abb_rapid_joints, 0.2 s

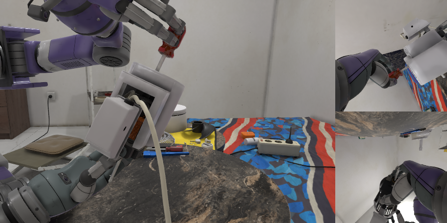R joints 83 1 -26 68 -52 52 -48, 702 108 241, 55 46 69, -41 88 -26, 75, tips 23 4 124, 21 95 125, 4 94 125, -13 93 121. L joints 143 24 -68 90 -150 101 172, 735 163 406, 39 78 -49, -88 48 7, 19, tips 15 -29 124, 23 -64 125, 6 -63 124, -10 -43 55. Torso joints 51. Camera 960 -124 375, -60 77 -23, 79 62 2
T_ROB_R: MoveAbsJ [83.1,1.3,-26.4,68.3,-52.0,52.3,-48.0], vmax, fine, tool0;
T_ROB_R: g_MoveTo 75.4;
T_ROB_R: Set_thumb [22.9,4.4,124.3];
T_ROB_R: Set_index [20.7,95.2,125.5];
T_ROB_R: Set_middle [4.0,94.4,125.2];
T_ROB_R: Set_ring [-13.2,93.2,121.4];
T_ROB_L: MoveAbsJ [143.3,24.4,-67.6,90.0,-150.5,100.6,172.4], vmax, fine, tool0;
T_ROB_L: g_MoveTo 19.2;
T_ROB_L: Set_thumb [15.2,-29.5,124.3];
T_ROB_L: Set_index [23.5,-63.8,125.1];
T_ROB_L: Set_middle [6.0,-63.5,124.3];
T_ROB_L: Set_ring [-10.1,-43.1,55.3];
Set_torso [50.9];

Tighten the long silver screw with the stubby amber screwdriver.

T_ROB_R: MoveAbsJ [83.3,1.2,-26.4,68.3,-52.0,52.3,-48.0], vmax, fine, tool0;
T_ROB_R: g_MoveTo 60.6;
T_ROB_R: Set_thumb [20.9,63.3,106.4];
T_ROB_R: Set_index [20.6,56.7,122.4];
T_ROB_R: Set_middle [5.0,74.4,123.1];
T_ROB_R: Set_ring [-12.3,83.4,121.6];
T_ROB_L: MoveAbsJ [143.2,24.5,-67.8,90.7,-151.0,100.6,172.7], vmax, fine, tool0;
T_ROB_L: g_MoveTo 4.2;
T_ROB_L: Set_thumb [17.6,-45.2,119.9];
T_ROB_L: Set_index [22.2,-55.3,122.8];
T_ROB_L: Set_middle [5.8,-58.4,122.3];
T_ROB_L: Set_ring [-10.1,-43.1,55.2];
